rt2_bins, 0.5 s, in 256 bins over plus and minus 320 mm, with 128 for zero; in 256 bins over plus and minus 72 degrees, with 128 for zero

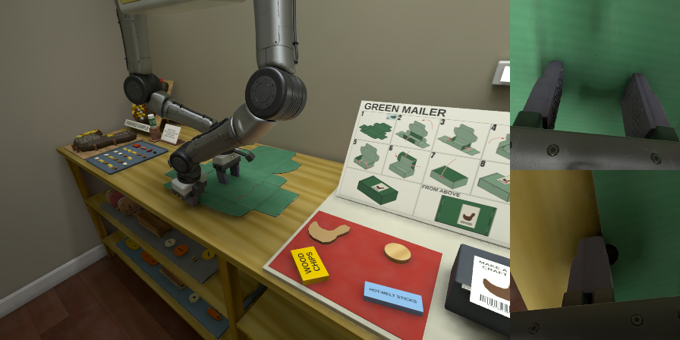R -106 -3 19, 9 25 -96, 100 -5 8, 0. L 84 -4 15, 0 0 -100, -100 5 0, 56. Base. Camera -560 -604 478, 72 53 -45, 56 -82 -7

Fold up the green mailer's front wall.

0 132 128 134 110 93 128 255 128 128 128 128 128 128 104 128 128 128
